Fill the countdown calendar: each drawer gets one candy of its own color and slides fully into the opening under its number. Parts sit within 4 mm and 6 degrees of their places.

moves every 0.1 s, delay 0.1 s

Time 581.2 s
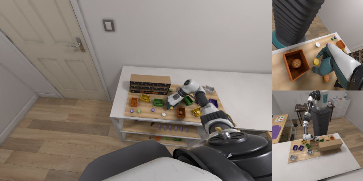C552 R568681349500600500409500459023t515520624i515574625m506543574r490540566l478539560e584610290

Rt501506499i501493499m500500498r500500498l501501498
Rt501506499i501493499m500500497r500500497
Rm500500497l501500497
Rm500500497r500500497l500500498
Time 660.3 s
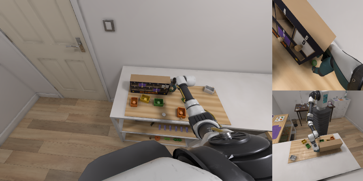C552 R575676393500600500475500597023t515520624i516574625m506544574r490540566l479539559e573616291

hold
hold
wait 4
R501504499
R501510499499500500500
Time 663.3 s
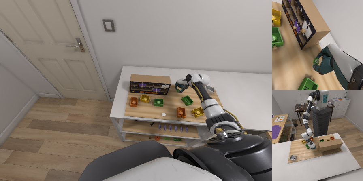C552 R588669382502600497447504585011t515529624i515565625m507544566r490541560l479540554e590608286

R531497463501475502500
R526502468502480502500
R520506476502485502500
R511506485501491501500
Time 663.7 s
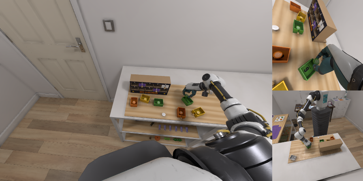C552 R600669369501600499422502563011t515529624i515565625m507544566r490541559l479540554e602598281

R504503493
hold
R499498499
hold
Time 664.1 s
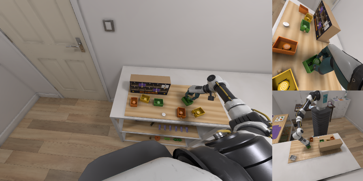C552 R603671365500600500418500557011t515529624i515565625m507544566r490541559l479540554e603597281

R499500499
R499507499500501500500
R499515500
R498517500500501500500
R498513500
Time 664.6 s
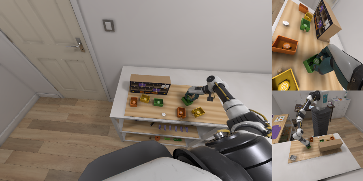C552 R603674365500600500418500557011t515529624i515565625m507544566r490541559l479540554e601599282

hold
hold
hold
hold
hold
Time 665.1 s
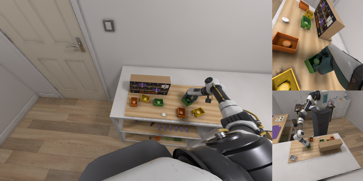C552 R603678365500600500418500558011t515529624i515565625m507544566r490541559l479540554e598601284

Rt500502500i500497500
Rt500501500i500499500
Rt500498500i500502500
Rt500496500i500504500
Ri500504500
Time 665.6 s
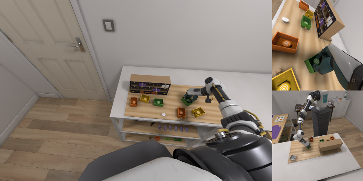C552 R603678365500600500418500558012t515528624i515566626m507544566r490541559l479540554e599601284

Rm500500501r500500501l500500501
Rt500498500m500500503r500500502l500500502
Rt500499500i500501500
Rr500500502
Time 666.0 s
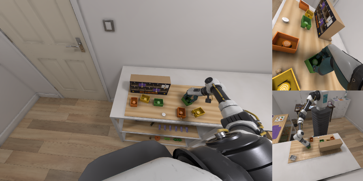C552 R603678365500600500418500558017t515524624i515570626m507544567r490541560l478540555e599601284

Rm500500501l500499501
R499493499
R499484499
R492477495500497499500m500500502r500500501l501500501
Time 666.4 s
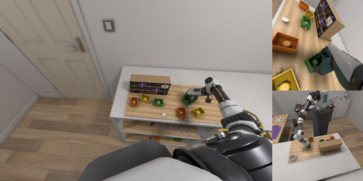C552 R603677365500600500418500558018t515524624i515571626m507544569r490541562l478539556e599601283

R479476489498491499500t500499500r500500502l501500502
R463483481497485499500m500499503
R452489476496480498500m500500502r500500502l500500502
R446496472497478498500m500500502
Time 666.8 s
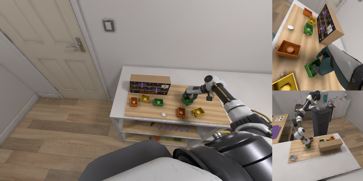C552 R596670362501600498413502549019t515523624i515571626m507543571r490541564l479539558e604597279

R443499470498477499500m500500502r500499501
R444502468499478501500
R443504466500478502500m499500501r500500501
R445506466501480502500
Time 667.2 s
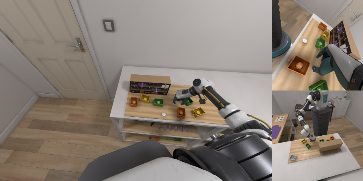C552 R576670351504600496402505521019t515523624i515571626m507543574r490540565l479539559e604601273

R448508468502482503500
R456511473502486503500
R467513479501490503500
R481511488501495502500
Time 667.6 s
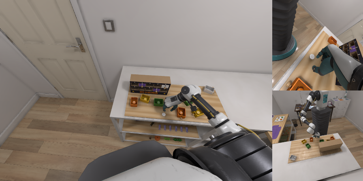C552 R556673339502600499400502497019t515523624i515571626m506543574r490540566l479539559e598610267

R491506495
hold
hold
hold
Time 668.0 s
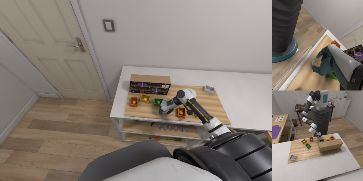C552 R551676336500600500400500493019t515523624i515571626m506543574r490540566l479539559e594614265

hold
hold
hold
R499499501
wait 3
R499505500500499499500t500497500i500503499
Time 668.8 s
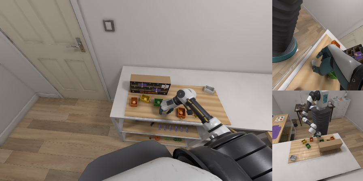C552 R551676336500600500400500493019t515523624i515571626m506543574r490540566l479539559e594614265

R498511501
R498513501
R499510500i500501500
hold
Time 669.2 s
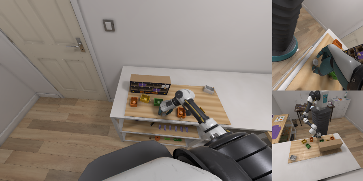C552 R551680336500600500400500492023t515521624i515574625m506543574r490540566l479539559e591617265

hold
hold
Rt501506500i500495500
Rt501511500i500489500
R499499500i500489500
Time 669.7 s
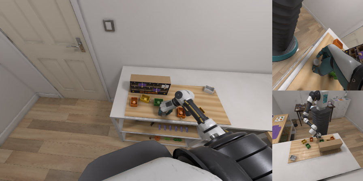C552 R551681336501600500400501492019t515523624i515572625m506543574r490540566l479539559e590617265

Rt500501500i500499500
Rt500504499i500496499m500501498r500500497l500500498
Rm501500497
R499497500t500506499i500495499r500500497l501500497
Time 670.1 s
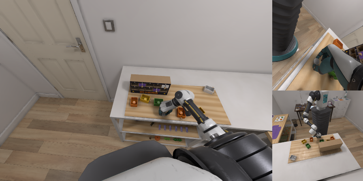C552 R551681336501600500400501492011t515528624i515566625m506544573r490540565l478539558e590618265

R499487501m500500497r500500497
R499475502i501495499m500500497r500500497l501501498
R500463509m500500497l500501498
R500457516m500500497r500501498
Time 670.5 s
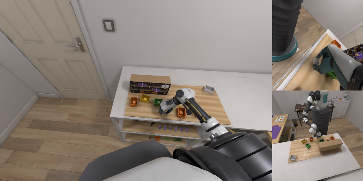C552 R551676337501600500400501492010t515529624i515566625m506543569r490540561l479540555e592616266

R501460519
R500469516
R500482509
R499491504
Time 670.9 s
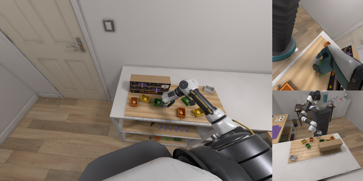C552 R552662343501600500400501492010t515529624i516566625m507544567r490541560l479540554e597609272

hold
hold
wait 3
B499499501
B498496502
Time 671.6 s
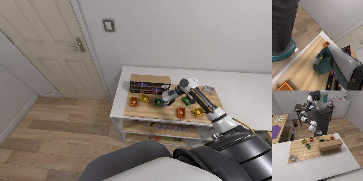C552 R552661344501600500400501492010t515529624i516566625m506544567r490541560l479540554e597609273

B496492504
B495489506
B493486508
B492483509
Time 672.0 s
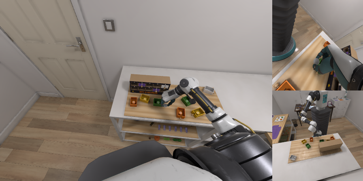C552 R552661344501600500400501492010t515529624i516566625m506544567r490541560l479540554e598609273

B491480510
B490477512
B488475514
B486472515
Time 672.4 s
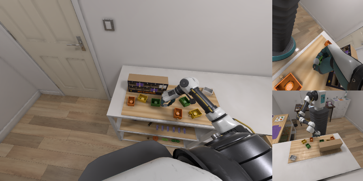C552 R552661344501600500400501492010t515529624i516566625m506544567r490541560l479540554e597609273

B485470516
B485467517
B484465519
B483463520
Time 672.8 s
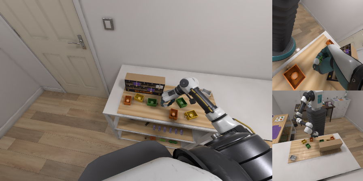C552 R552661344501600500400501492010t515529624i516566625m506544567r490541560l479540554e597609273

B482462521
B482461521
B482460521
B481459522
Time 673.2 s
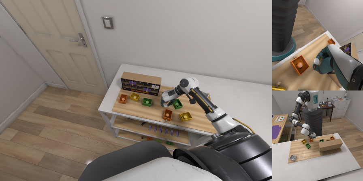C552 R552661344501600500400501492010t515529624i516566625m506544567r490541560l479540554e597609273

B481459522
B480457523
B480457523
B480457523
